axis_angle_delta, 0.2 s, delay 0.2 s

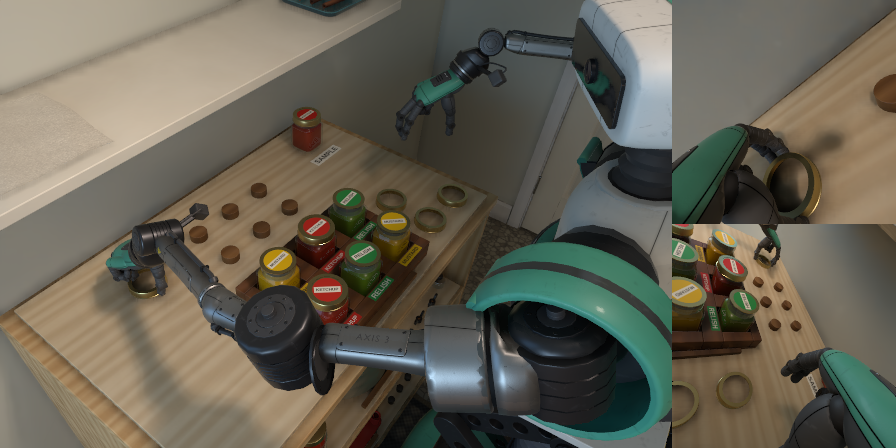R 464 -332 188, 0 1 -100, 71 71 1, 90, tips 14 -6 124, 24 99 125, 7 100 125, -10 40 66, -21 39 60. L 731 249 27, 0 1 -100, -100 -1 0, 66, tips 15 -10 124, 24 -91 126, 6 -91 125, -10 -40 63, -21 -40 57. Base. Camera 76 574 812, 41 -60 -69, -81 -59 4

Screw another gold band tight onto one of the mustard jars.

right position: 0.0 0.0 0.0; gripper: 9.1; thumb: 0.0 0.0 0.0; index: 0.1 0.1 0.0; middle: 0.0 0.0 0.0; ring: 0.0 0.0 -0.1; little: 0.0 0.0 0.0
left position: -0.5 -0.3 1.6; rotation: 0.00 0.01 1.00 3.0; gripper: 5.1; thumb: 0.1 -2.6 -0.4; index: -0.2 1.4 0.0; middle: 0.0 1.5 -0.2; ring: 0.0 0.0 -0.5; little: 0.0 0.0 -0.3
